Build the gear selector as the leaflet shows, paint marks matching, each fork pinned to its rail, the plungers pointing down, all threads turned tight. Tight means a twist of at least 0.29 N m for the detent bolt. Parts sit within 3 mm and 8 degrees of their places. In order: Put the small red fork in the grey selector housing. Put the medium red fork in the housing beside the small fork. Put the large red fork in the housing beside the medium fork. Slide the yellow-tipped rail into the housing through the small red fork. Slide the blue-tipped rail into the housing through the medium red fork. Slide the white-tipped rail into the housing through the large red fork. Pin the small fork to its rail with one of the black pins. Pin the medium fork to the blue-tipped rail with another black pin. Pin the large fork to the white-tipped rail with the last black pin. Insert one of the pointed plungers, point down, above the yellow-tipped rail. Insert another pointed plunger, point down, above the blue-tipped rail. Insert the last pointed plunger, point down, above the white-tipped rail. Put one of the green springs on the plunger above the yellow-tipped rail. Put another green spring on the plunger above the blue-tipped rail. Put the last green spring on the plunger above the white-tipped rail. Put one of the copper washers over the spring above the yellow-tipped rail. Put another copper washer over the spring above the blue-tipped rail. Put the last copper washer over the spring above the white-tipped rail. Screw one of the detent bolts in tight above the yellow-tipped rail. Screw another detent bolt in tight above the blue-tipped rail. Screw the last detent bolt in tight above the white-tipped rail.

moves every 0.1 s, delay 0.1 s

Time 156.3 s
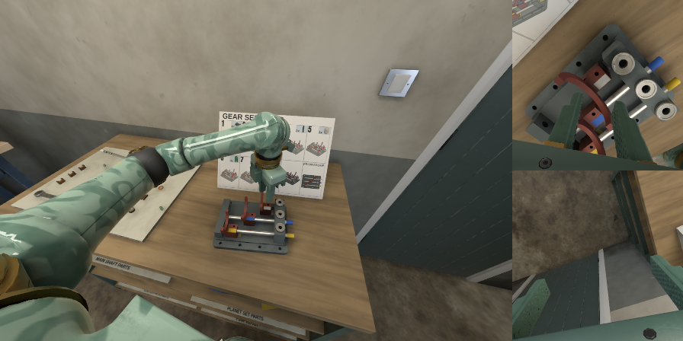C542 R627511301500600500407500537110e607491240 L504600338501600500560499420033e433559324

L452497531500457500500e463490495
L452498531500457501500e466492493
L452497531501456501500
L453497531501457501500
L453497531501457500500
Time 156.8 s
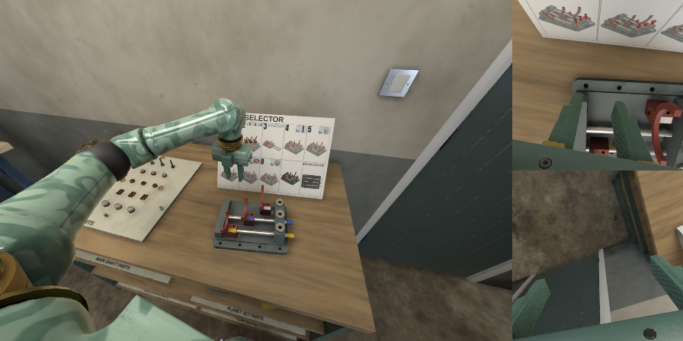C542 R627511301500600500407500537110e607491240 L478599355500600500599500489033e415554321

L452497531500457500500
L452497530500457500500
L453497530500457500500
L453497531501457501500
L453497531501457501500
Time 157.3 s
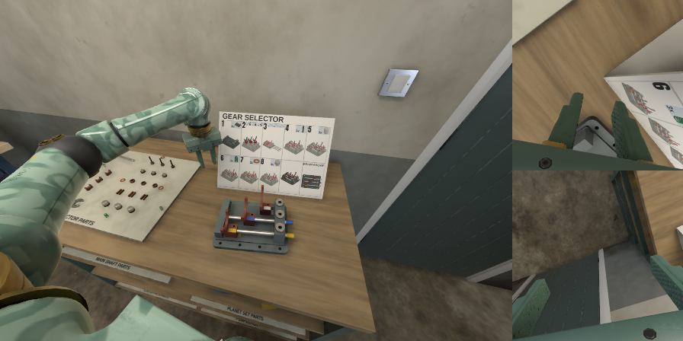C542 R627511301500600500407500537110e607491240 L453598372500600500577500564033e406549318

L455497530500458500500
L457497527500461500500
L466498521501470501500
L478498515501480501500
L490499508501490500500
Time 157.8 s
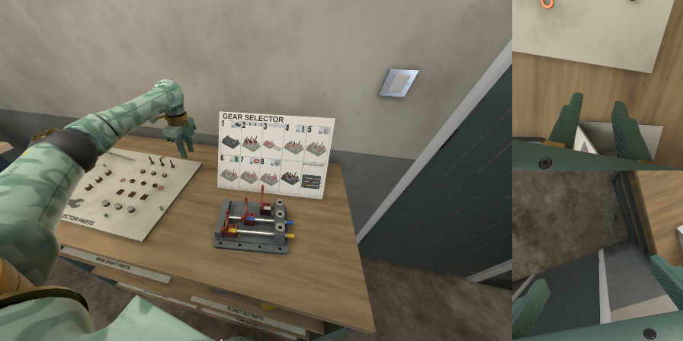C542 R628511301500600500407500537110e608491240 L433597385499600499525501597033e407546318

L497499502501496500500
hold
hold
hold
B500503500
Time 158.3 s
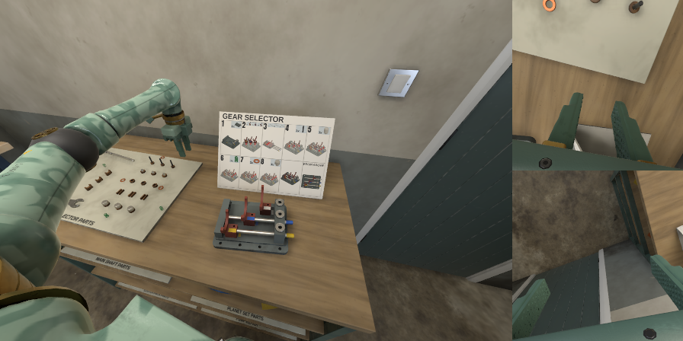C542 R627511301500600500407500537110e607491240 L433597386500600500522500598033e407546318

B498506499
B497511498
B496515497
B495519496
B494524496
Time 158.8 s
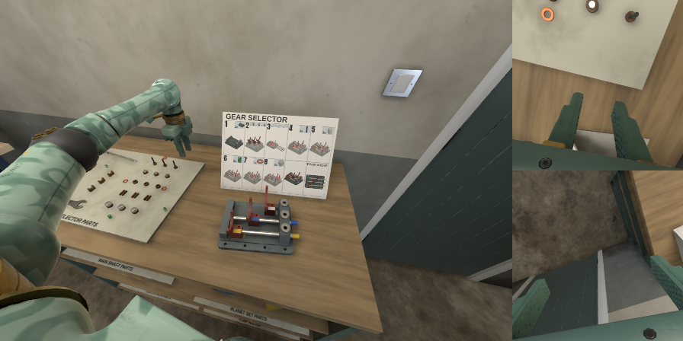C542 R627511301500600500407500537110e607491240 L433597386499600500522500598033e407546318

B493528495
B492532494
B491536494
B490539493
B490541492
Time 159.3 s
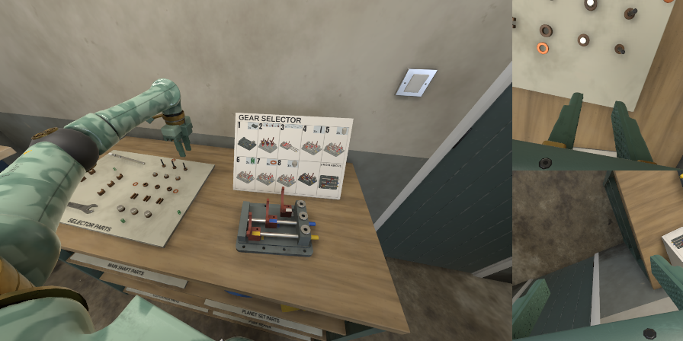C542 R627511301500600500407500537110e609491240 L433597386499600500522500598033e409546318

B489544492
B488547492
B488549491
B487551491
B487553491
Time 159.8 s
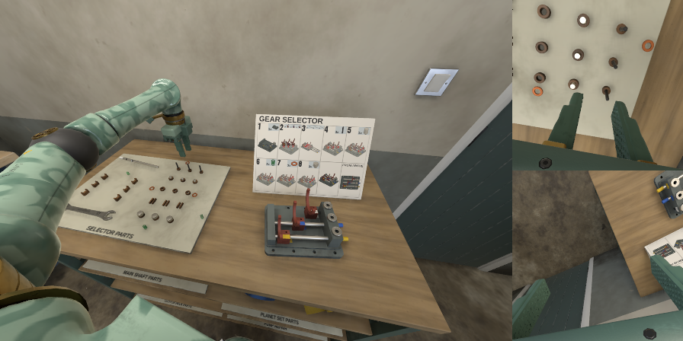C542 R627511301500600500407500537110e607491240 L433597386499600500522500598033e407546318

B487553491
B487553490
B486554490
B486553490
B487553491
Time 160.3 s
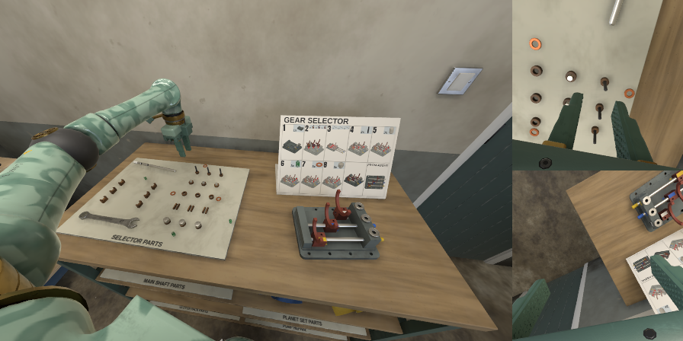C542 R628511301500600500407500537110e607491240 L433597386499600500522500598033e407546318

B487552491
B488550491
B488548491
B488546492
B489544492
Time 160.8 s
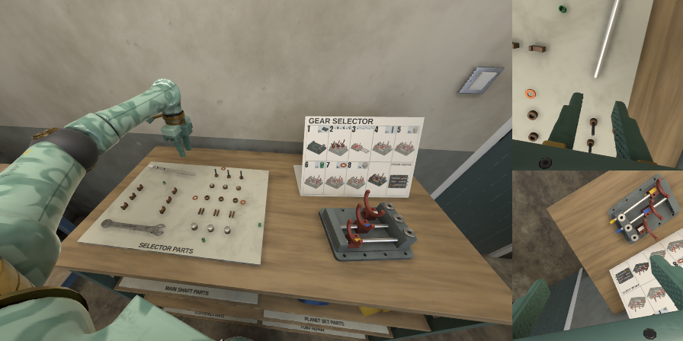C542 R628511301500600500407500537110e607491240 L433597386499600500522500598033e407546318

B490541493
B491538493
B491534494
B492531494
B493527495
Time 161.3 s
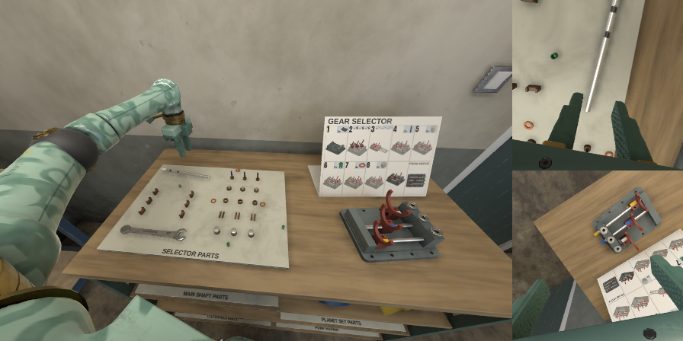C542 R628511301500600500407500537110e608491240 L433597386500600500522500598033e407546318

B494523496
B495518497
B497514498
B498509498
B499505499
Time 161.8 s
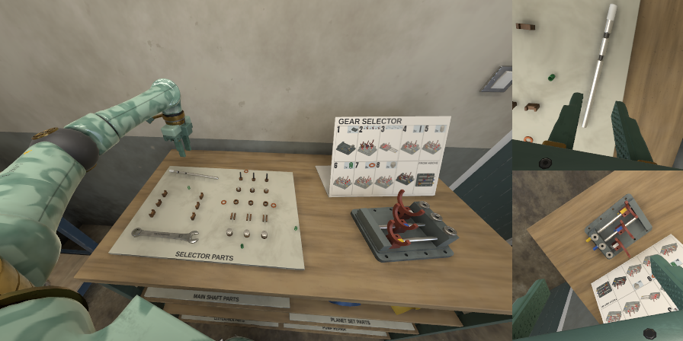C542 R628510301500600500407500537110e608491240 L433597386500600500522500598033e407546318

hold
hold
L500501499
L497511500
L495522500
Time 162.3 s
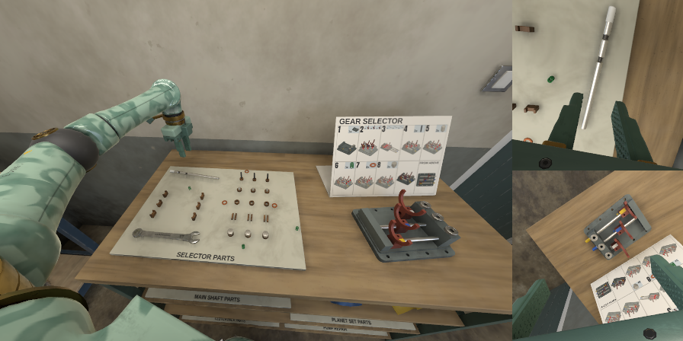C542 R627511301500600500407500537110e607491240 L432599386499600500522500598033e407547318

L494531500
L493534501500500499500
L493530500
L495521500
L497510500
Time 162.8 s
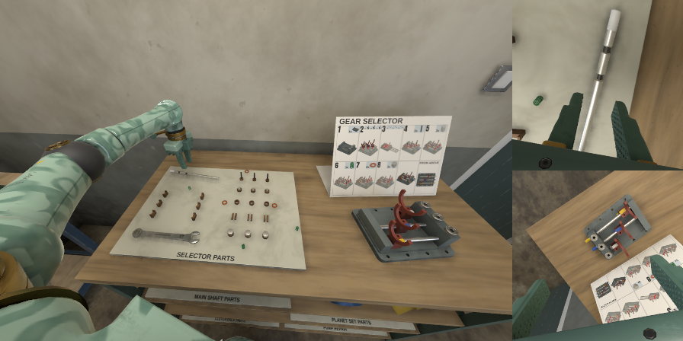C542 R627511301500600500407500537110e607491240 L429613386500600499522501598033e407553317

L499503499
hold
hold
L500508500
L500517500501500500500
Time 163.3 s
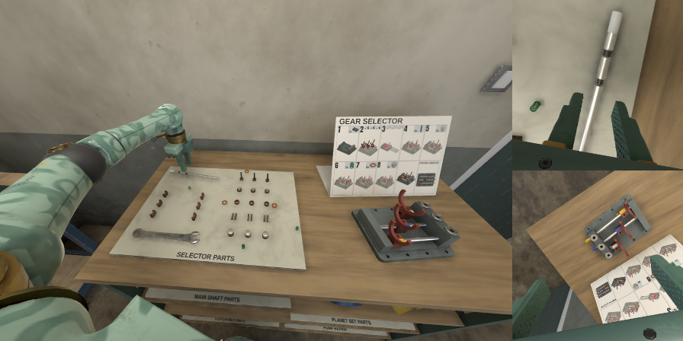C542 R627511301500600500407500537110e607491240 L429616386500600500522500598033e408555317

L500522499
L500521499
L501516500
L500510500
L500505500
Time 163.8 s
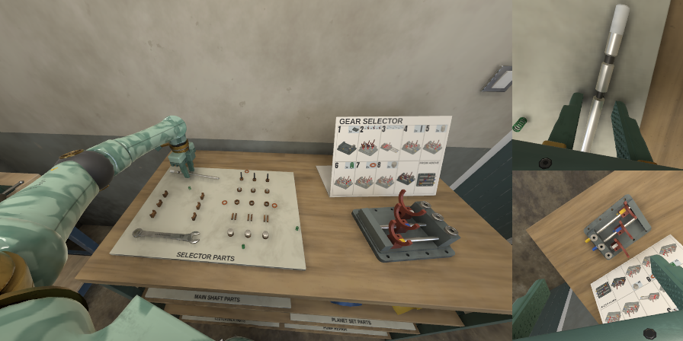C542 R627511301500600500407500537110e607491240 L429626386500600500522500598033e409559317

hold
hold
L500499499500500500467
hold
hold
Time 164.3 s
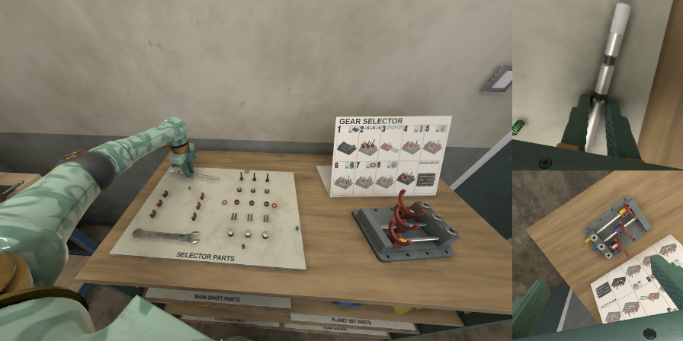C542 R627511301500600500407500537110e607491240 L429626386500600500522500598011e410559317

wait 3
L500493500
L500485500
L500478499
L499471499
L500460499500501500500
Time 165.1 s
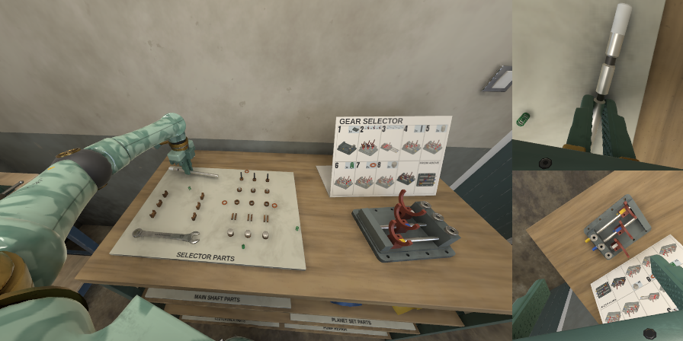C542 R627511301500600500407500537110e607491240 L429620386500600501522499598011e407556317

L504452497500504500500
L518459491500515500500
L533473485499527500500
L544486480499536500500e503496503
L550493478499541500500
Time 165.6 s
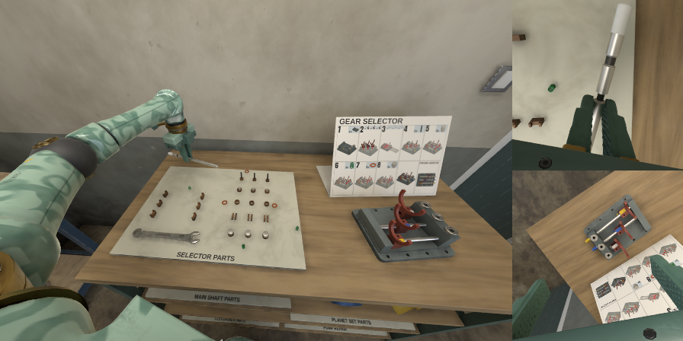C542 R627511301500600500407500537110e607491241 L438602382500600501548499588011e406550317

L551496477500542500500
L552497477500543500500
L552497477499543500500
L552497477499542499500
L552497477500542499500
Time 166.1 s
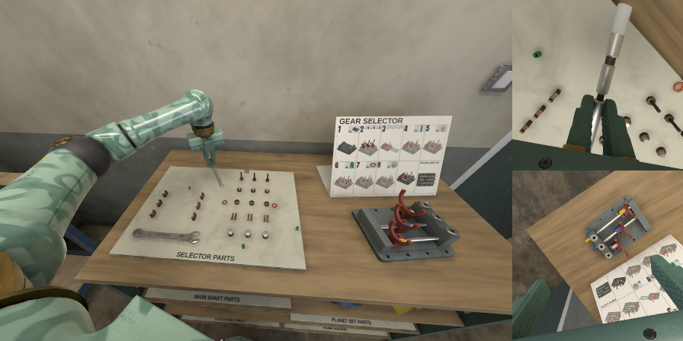C542 R627510301500600500407500537110e607490240 L465600370500600501596500528011e414552321

L551497477500542500500
L551497477500542500500
L551497478499542500500
L551497477499542500500
L550496477500541499500
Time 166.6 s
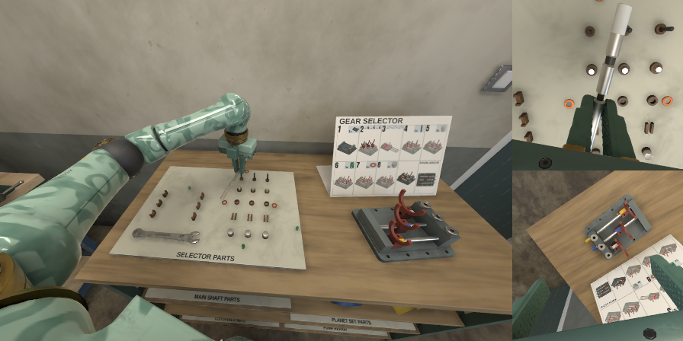C542 R627510301500600500407500537110e607490240 L492599358500600500588500452011e431556325

L550496477500541499500
L550496478500541500500
L549497478500540500500
L545497480500537499500
L534498484500529499500
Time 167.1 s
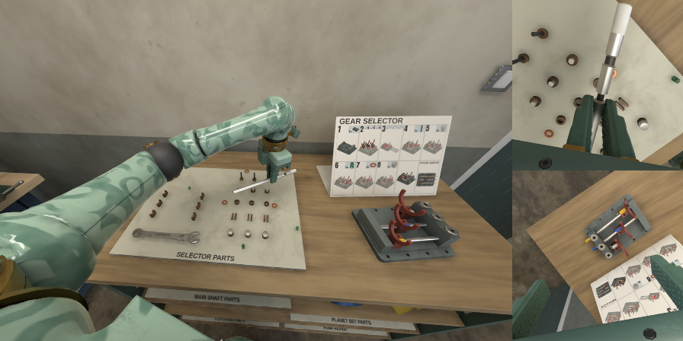C542 R627510301500600500407500537110e607490240 L519597346501600499531499405011e453559325

L523498488500520500500
L511498494500510500500
L503498498
hold
hold
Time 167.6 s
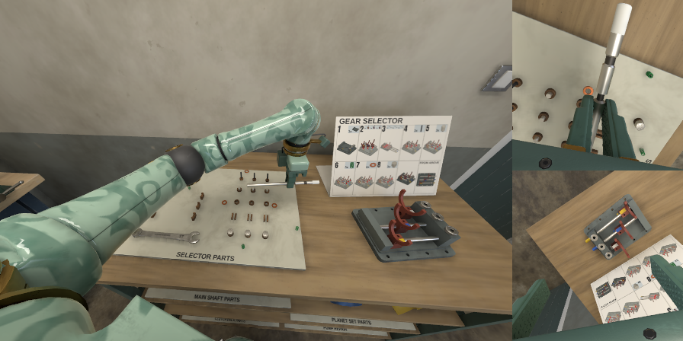C542 R627510301500600500407500537110e607490240 L527597342501600499506499400011e459559323

hold
hold
B501499500
B502494500
B504486500
B507478500
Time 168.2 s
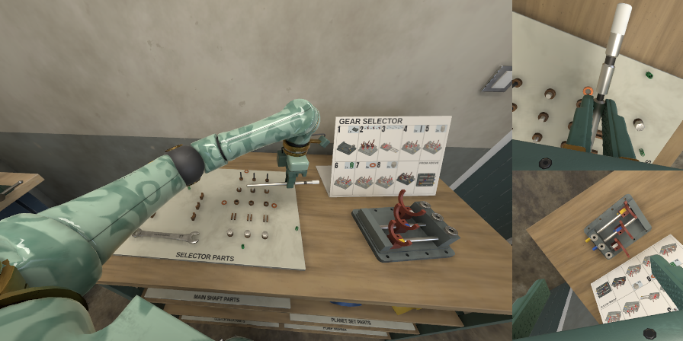C542 R627510301500600500407500537110e609490240 L528597342502600499506499400011e461559323

B510470500
B512463501
B514457501
B516452501
L501499499 B518446501
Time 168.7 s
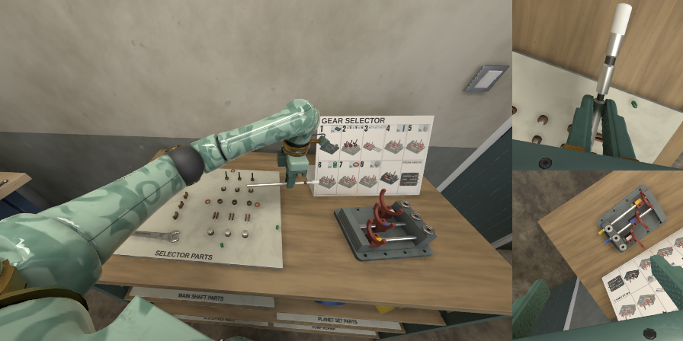C542 R627510301500600500407500537110e610490240 L527597342501600499506499400011e462559323

B519441501
B520438501
B521435501
B522432501
B523431501
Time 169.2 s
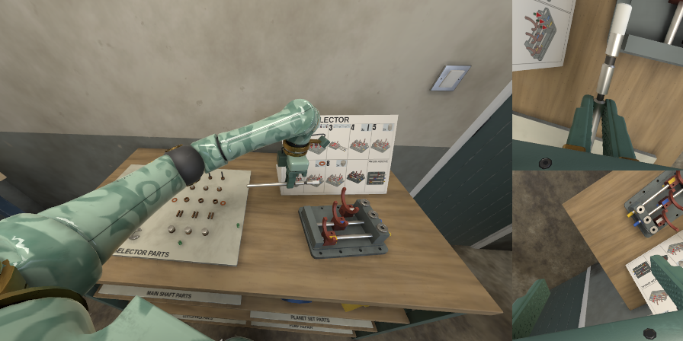C542 R627510301500600500407500537110e611490240 L527597342501600499506499400011e463559323

B523431501
B523431501
B522433501
B521436501
B520439500
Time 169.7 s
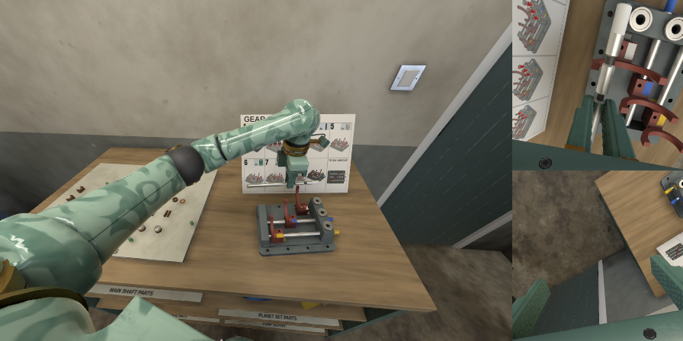C542 R627511301500600500407500537110e610490240 L527597342501600499506499400011e462559323

B519442500
B517447501
B515453501
B513459501
B511466500
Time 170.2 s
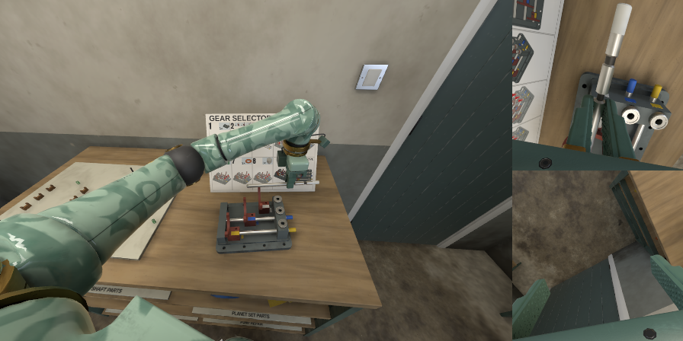C542 R627511301500600500407500537110e607490240 L527597342501600499506499400011e458559323

B509473500
B507480500
B504488500
hold
hold
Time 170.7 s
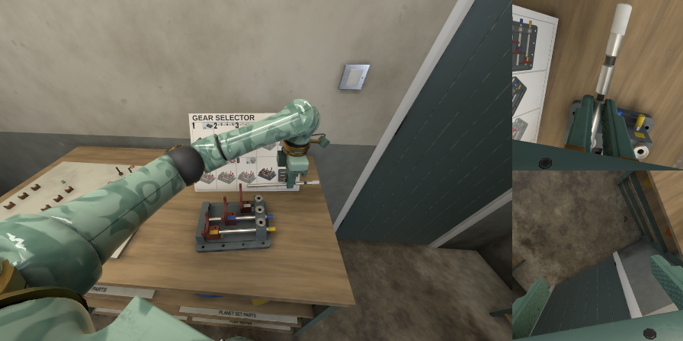C542 R627511301500600500407500537110e607490240 L527597342501600499506499400011e458559323

hold
hold
hold
hold
hold
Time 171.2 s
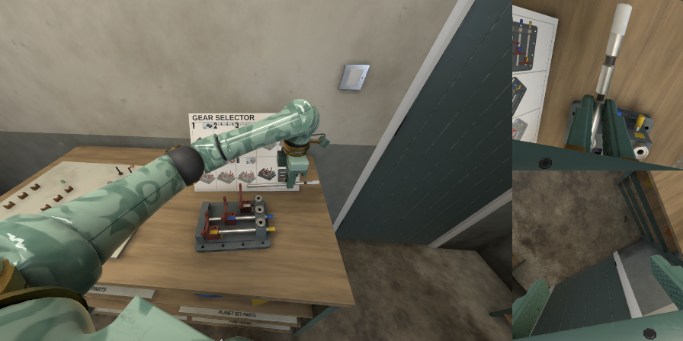C542 R627511301500600500407500537110e607490240 L527597342501600499506499400011e459559323

L503498496
L506498494
L505498495
hold
hold
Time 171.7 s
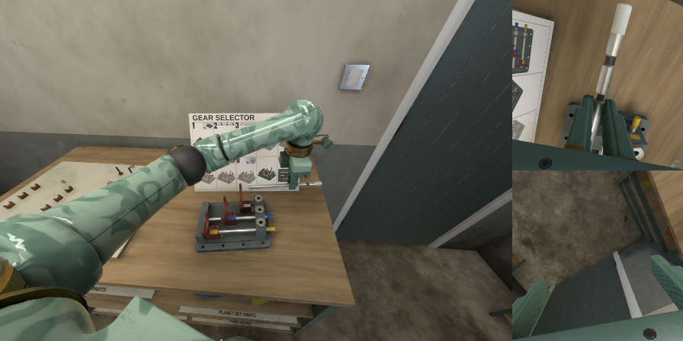C542 R627510301500600500407500537110e607490240 L529596340501600499506499400011e460559323

hold
L512505500
L526512501
L534520501
L534525501
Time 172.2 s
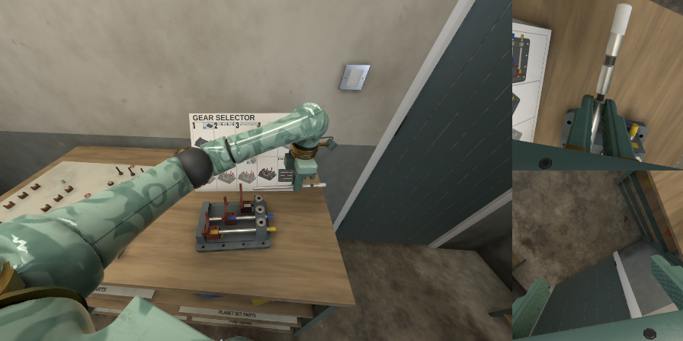C542 R627510301500600500407500537110e607490240 L536600341501600498506498400011e470561320

L524532501501501500500
L512536500
L501535499
L495530499
L491518499
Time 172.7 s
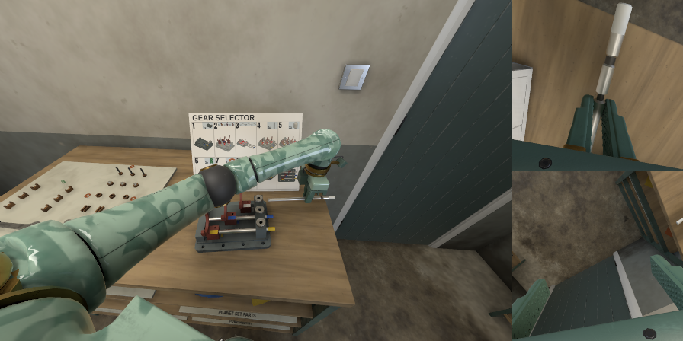C542 R627510301500600500407500537110e607490240 L544618341501600499505499400011e477569314

L489506499
L490500499
L493499499
L497499499
hold
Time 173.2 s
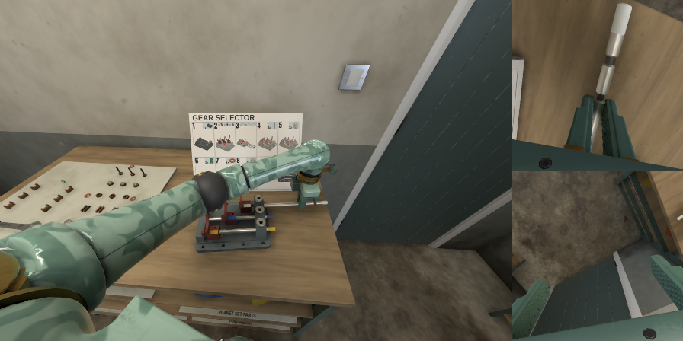C542 R627510301500600500407500537110e607490240 L540621341501600499505499400011e472571314

hold
hold
L491498499
L482498498499499500500
L474499498
L471500498
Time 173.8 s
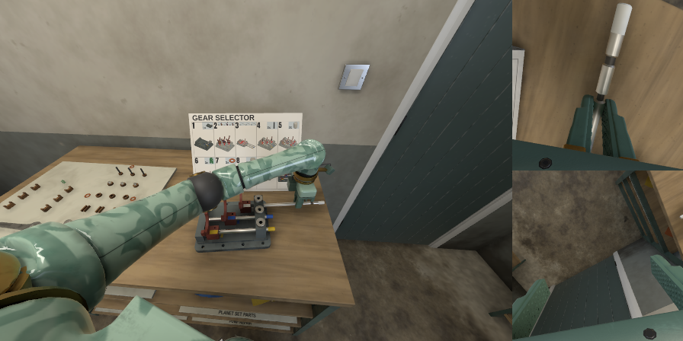C542 R627510301500600500407500537110e607490240 L535620340501600499506498400011e465573316

L469500497
L469500497
L469500497
L469500497
L471500497
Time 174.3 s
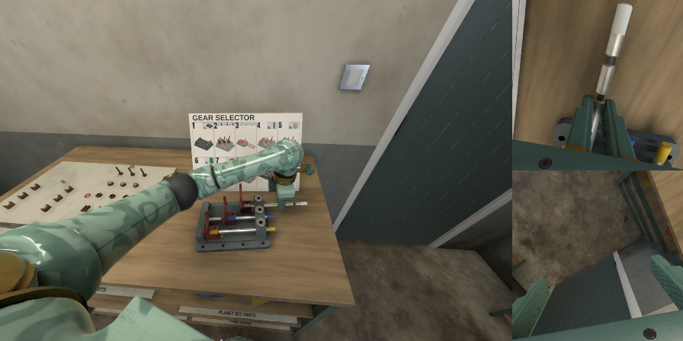C542 R627510301500600500407500537110e607490240 L519621339501600499506498400011e448576318

L475500497
L486500498
L495500498
hold
hold
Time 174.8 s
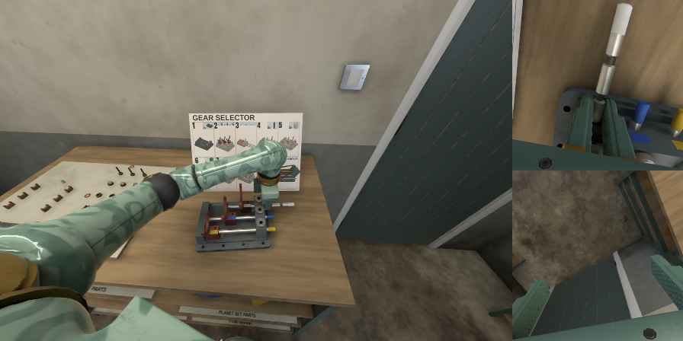C542 R627510301500600500407500537110e607490240 L510621339501600498506498400011e441576318

L500500499500500500512
hold
hold
hold
L502500500
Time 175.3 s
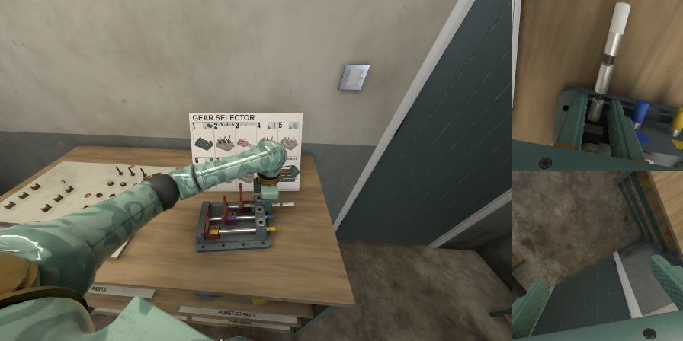C542 R627510301500600500407500537110e607490240 L510621339501600498506498400023e441576318

L513499501
L526499502
L536499502501500500500
L539499502
L533498502
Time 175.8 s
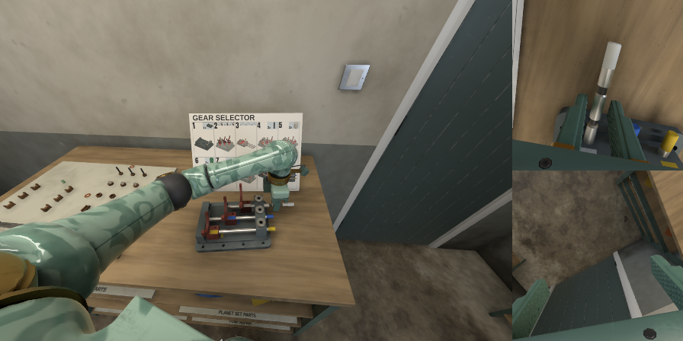C542 R627510301500600500407500537110e607490240 L522621340501600499506498400023e456575318

L525498501
L514499500
hold
hold
hold
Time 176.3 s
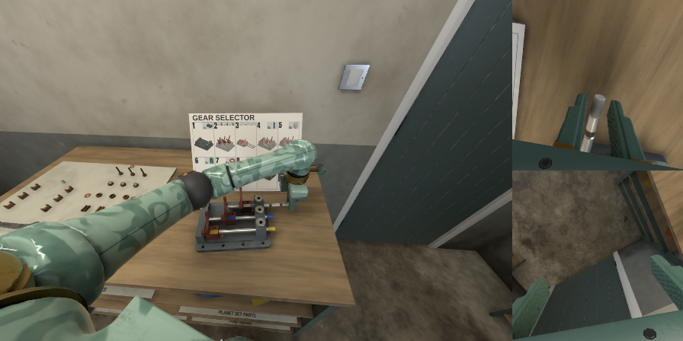C542 R627510301500600500407500537110e607490240 L531621340501600499506499400023e463573317

hold
L500499500501500500477
hold
hold
hold
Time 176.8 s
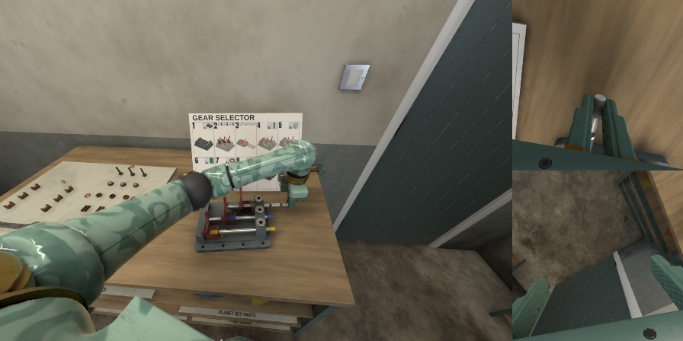C542 R627510301500600500407500537110e607490240 L531621340501600500506500400011e462573317

L498500499
L490500499
L481500498
L477500498
L476500498
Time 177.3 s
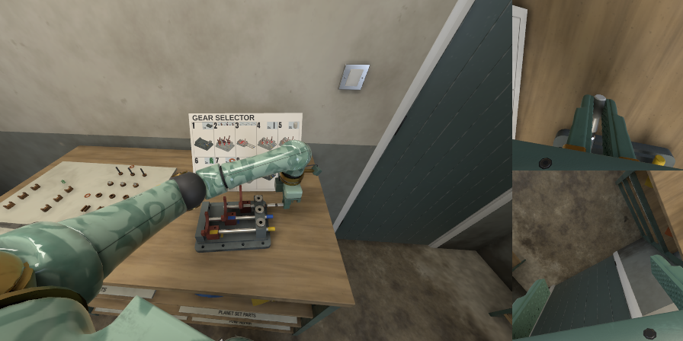C542 R627510301500600500407500537110e607490240 L525621340501600500506500400011e456575318

L476500498
L477500498
L480501498
L483501498
L486501498e487504498
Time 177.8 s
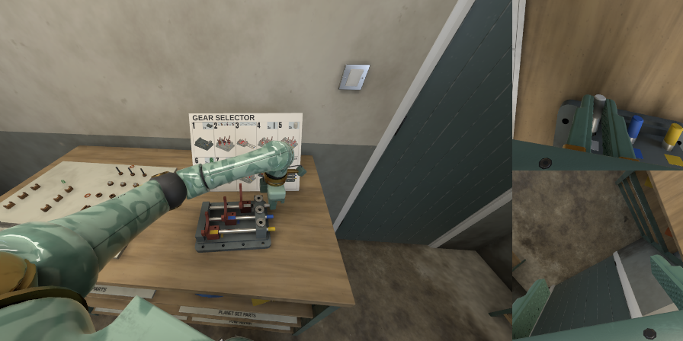C542 R627510301500600500407500537110e607490240 L514621339501600500506500400011e444575319

L489501498e490504498
L494501498e495502499
L497501499e498501499
hold
hold
